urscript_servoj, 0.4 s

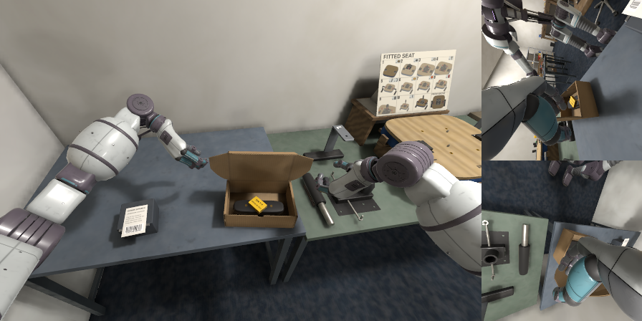R joints 34 53 -25 122 60 -69 -120, 648 -256 226, 89 9 -44, -41 55 -72, 40, tips 21 28 153, 30 88 155, 6 88 155. L joints 55 39 -31 80 106 -96 -135, 700 210 211, 35 -60 -72, 85 53 -3, 40, tips 21 -28 153, 34 -88 155, 9 -88 154. Torso joints 539. Base. Head 5 44. Camera 148 7 741, 72 6 -69, 9 -100 0
servoj([0.5948, 0.9270, -0.4357, 2.1287, 1.0404, -1.2082, -2.0915]) # right
rq_move(169) # right
set_thumb([0.021, 0.028, 0.153]) # right
set_index([0.030, 0.088, 0.155]) # right
set_middle([0.006, 0.088, 0.155]) # right
servoj([0.9598, 0.6743, -0.5385, 1.4043, 1.8578, -1.6826, -2.3550]) # left
rq_move(169) # left
set_thumb([0.021, -0.028, 0.153]) # left
set_index([0.034, -0.088, 0.155]) # left
set_middle([0.009, -0.088, 0.154]) # left
set_torso([0.539])
set_base([0.000, 0.000, 0.0000])
set_head([0.0859, 0.7680])

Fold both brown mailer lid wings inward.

servoj([0.8382, 0.8037, -0.4674, 1.7010, 1.5910, -1.5067, -2.3611]) # right
rq_move(168) # right
servoj([0.9598, 0.6743, -0.5381, 1.4035, 1.8584, -1.6829, -2.3559]) # left
set_thumb([0.022, -0.028, 0.153]) # left
set_middle([0.009, -0.089, 0.155]) # left
set_base([0.000, 0.000, -0.0001])
